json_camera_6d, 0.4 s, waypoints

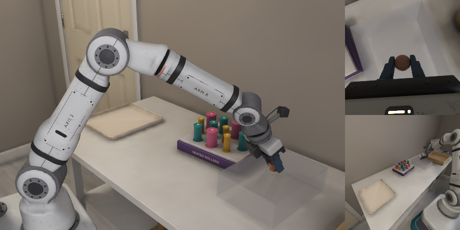R 294 142 1063, 46 70 54, 43 36 -83, 33. Camera 676, -1 -92 -40
{"arm": {"position": [0.294, 0.142, 1.063], "rotation": [0.777, -0.615, 0.135, 0.427, 0.358, -0.830], "gripper": 0.033}}

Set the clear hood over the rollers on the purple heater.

{"arm": {"position": [0.287, 0.042, 1.036], "rotation": [0.757, -0.630, 0.172, 0.473, 0.348, -0.809], "gripper": 0.027}}
